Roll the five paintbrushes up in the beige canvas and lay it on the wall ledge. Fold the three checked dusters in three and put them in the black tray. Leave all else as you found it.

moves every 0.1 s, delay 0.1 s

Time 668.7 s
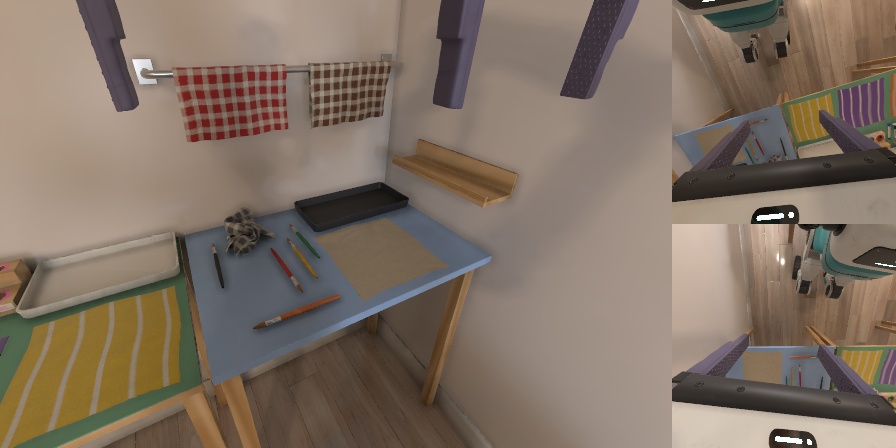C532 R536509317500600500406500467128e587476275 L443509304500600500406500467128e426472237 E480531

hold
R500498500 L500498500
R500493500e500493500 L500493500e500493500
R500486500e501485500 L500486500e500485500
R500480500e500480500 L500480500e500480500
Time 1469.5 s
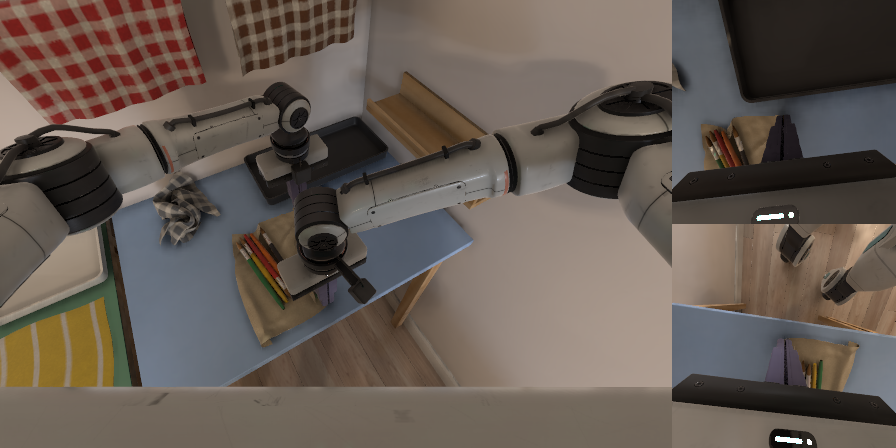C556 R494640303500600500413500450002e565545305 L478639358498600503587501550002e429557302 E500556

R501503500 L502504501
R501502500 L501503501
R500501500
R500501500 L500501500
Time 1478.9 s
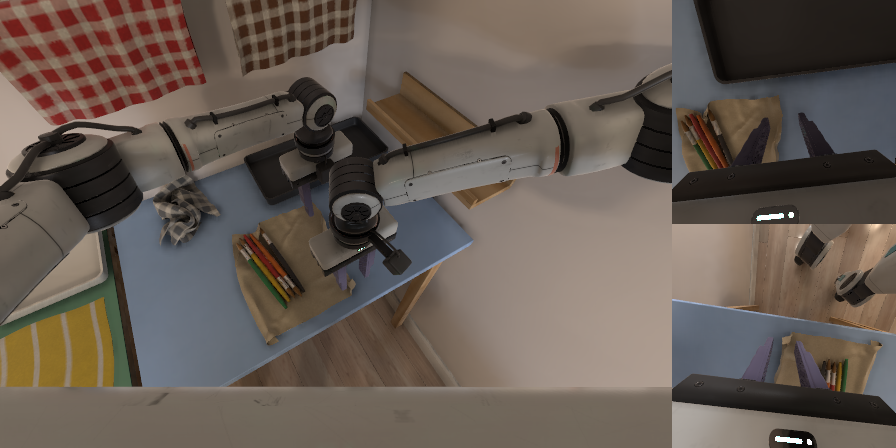C556 R507634310503600502413504451040e575539304 L491634355502600504586496552054e434556303 E500556

R496494483499500502500 L486494484498498501500e479495499
R495495483499500502497 L484496482498498501505
R493496483 L483497480498498501500
R492498482e492497502 L482499477499497501505
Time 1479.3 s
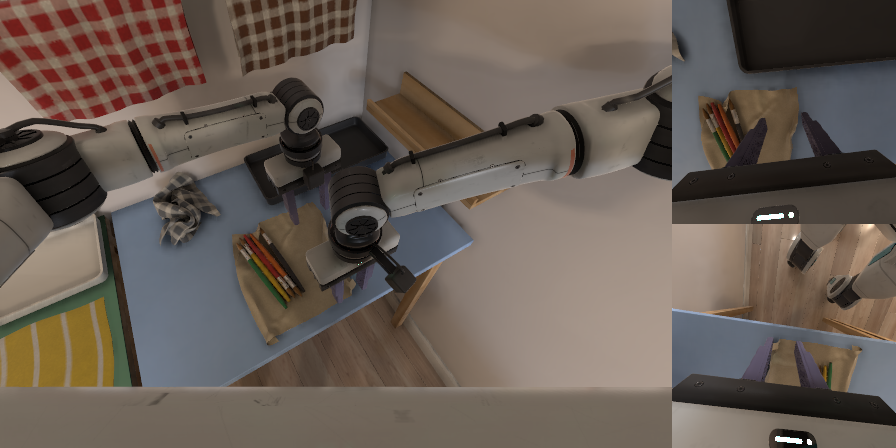C556 R505631303500600501413501451040e576538304 L484632348500600502584499554065e426555302 E500556

R491499482 L481500475499497500500
R491500483500500500495 L480501474499497500506
R491500483 L480500474499496500500
R490500483 L480501474498496500505
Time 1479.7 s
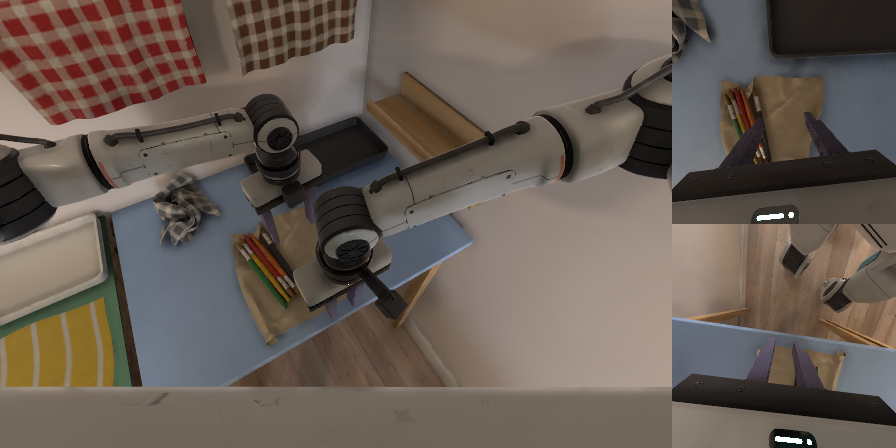C556 R501631295500600501413501451032e572538305 L476632337499600502581499558075e413556299 E500556

R491500485 L481502475498497499500
R492500487 L482503477499498499500
R495500491 L486504481
R497500494499500500497 L490506484499499501500
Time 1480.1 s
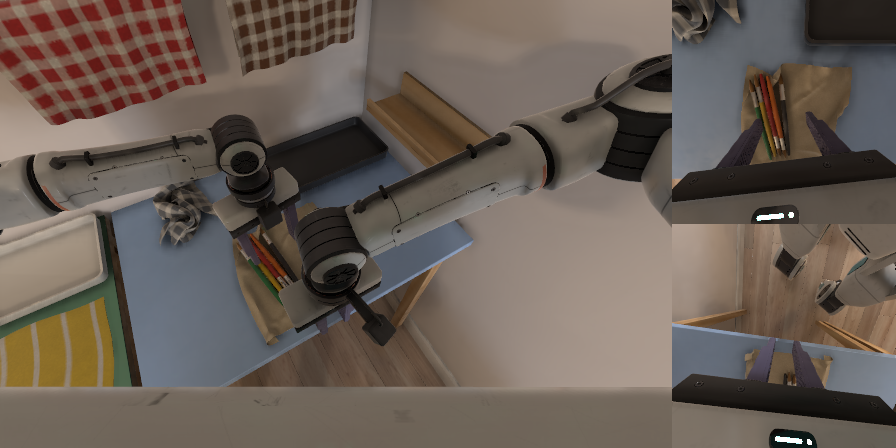C556 R498631289500600501413501451032e567540306 L468632326500600501579499562080e401557293 E500556

L493508488
R500500500500500500500 L494509491
L496509494
L498509497
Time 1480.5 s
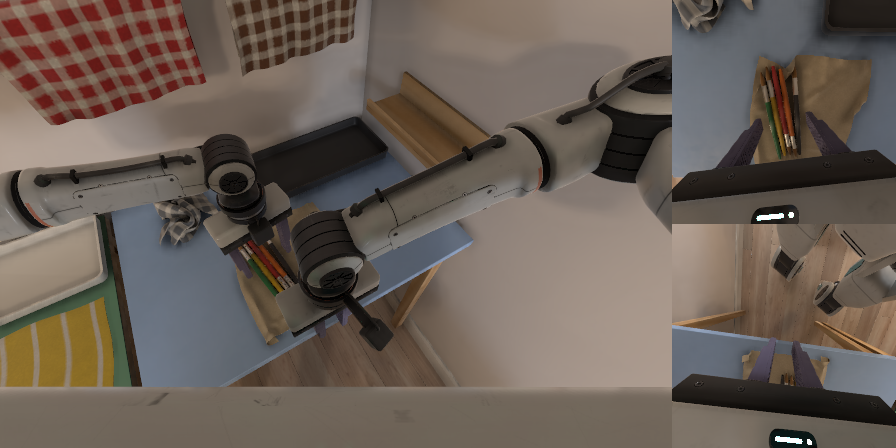C556 R497631288500600500413500451029e566540306 L464636321500600500578500562080e397558290 E500556

L499509499
L500508500
L500507500
L500507500
